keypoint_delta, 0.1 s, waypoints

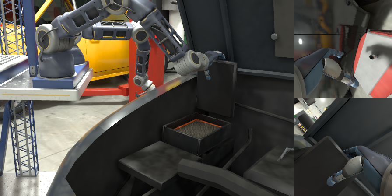R 278 227 1185, 50 66 56, 44 -75 49, 81, tips 13 -10 103, 18 90 104, 3 90 105, -11 90 102. L 110 582 1736, 39 82 42, -68 -5 73, 81, tips 12 10 103, 20 -89 104, 6 -89 105, -8 -34 55. Camera 1182, 1 29 96, 100 -3 0

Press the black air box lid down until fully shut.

R492494491490507490496515496i500499500m500500500r500500500 L499500500t500500500i500500500m500500500r500500499
